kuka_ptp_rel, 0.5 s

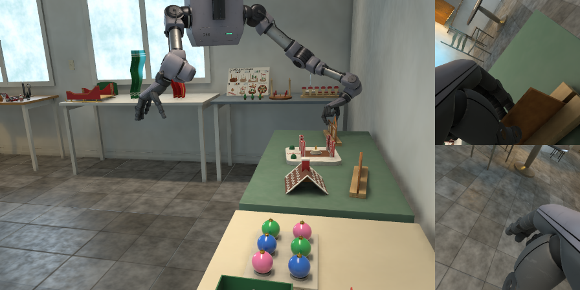R joints 40 5 57 -28 -106 119, 571 -423 1040, 17 -1 -99, -57 -82 -9, 96, tips 15 -12 123, 26 105 124, 5 106 125, -16 106 122, -40 102 103. L joints 14 44 44 82 -99 -155, 317 534 873, 26 -21 -94, 41 91 -9, 16, tips 15 -31 124, 22 -62 125, 5 -62 125, -11 -40 66, -27 -38 60. Torso joints 703. Base. Camera 2006 -517 1299, -94 23 -26, 26 97 -5

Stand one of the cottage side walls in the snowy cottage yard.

L: GRIP(0.5)
L: SET_thumb({thumb_x 0.0, thumb_y -8.0, thumb_z -0.4})
L: SET_index({index_x -1.2, index_y 9.4, index_z 0.1})
L: SET_middle({middle_x 0.0, middle_y 6.9, middle_z 0.0})
